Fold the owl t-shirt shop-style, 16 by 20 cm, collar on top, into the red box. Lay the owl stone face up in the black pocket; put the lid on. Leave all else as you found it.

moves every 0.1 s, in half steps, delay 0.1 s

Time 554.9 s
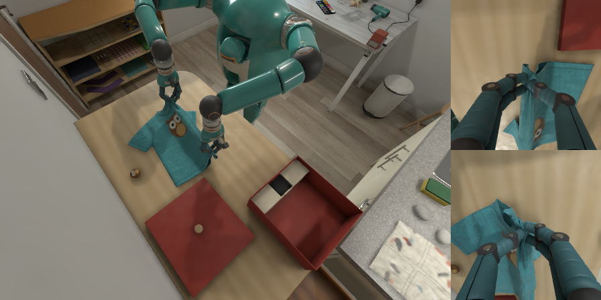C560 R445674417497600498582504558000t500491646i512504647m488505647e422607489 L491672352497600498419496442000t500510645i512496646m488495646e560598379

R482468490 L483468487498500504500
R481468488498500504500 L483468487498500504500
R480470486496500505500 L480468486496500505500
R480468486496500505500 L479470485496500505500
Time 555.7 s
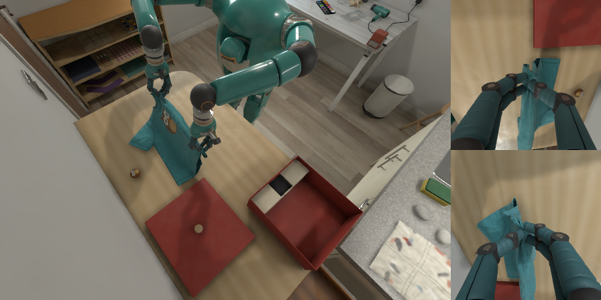C560 R436659411489599493581513557000t500491646i512504647m488505647e424601488 L482657346490599493419488443000t500510646i512496646m488495646e556595381

R480474486 L482476485498500504500
R481478488499500503500 L480478486498500504500
R483480487498500504500 L483478487498500504500
R486482488498500504500 L485482490497500502500
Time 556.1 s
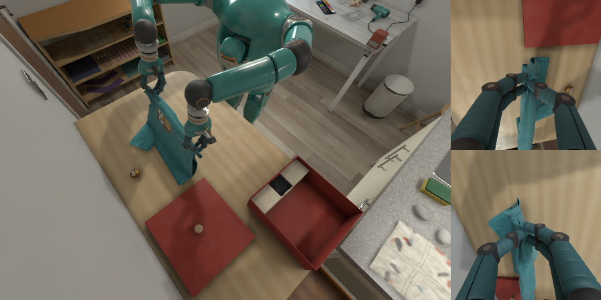C560 R432654408487599492581515557000t500491646i512504647m488505647e426599487 L478652343487599491420485443000t500510646i512496646m488495646e552594383

R491488494 L491490494
hold
hold
hold
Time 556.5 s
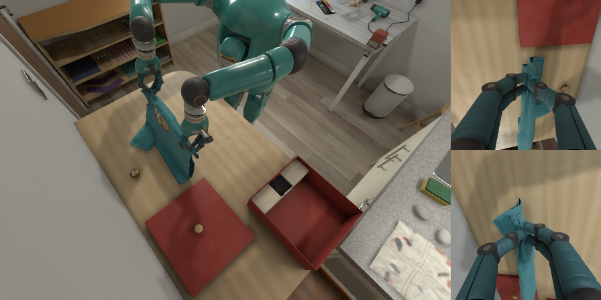C560 R430651407486599491581517557000t500491646i512504647m488505647e427598486 L476650342486599490420483443000t500510646i512496646m488495646e549594383

L502500499
hold
hold
hold
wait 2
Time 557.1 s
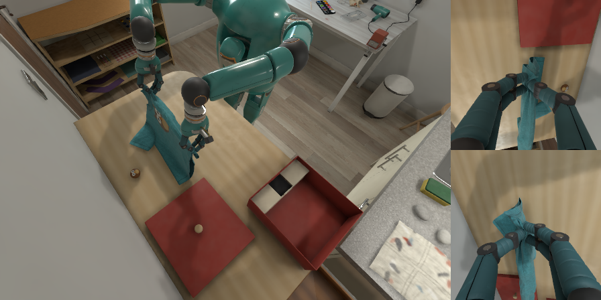C560 R430651407486598490581517557000t500491646i512504647m488505647e427598486 L476650342486599490420483443000t500510646i512496646m488495646e549594383

hold
R505506504 L505506504499500503500
R511514510498500501500 L511512507
R516518511 L517516509e526492496
R517518513498500501500 L518518510498500501500
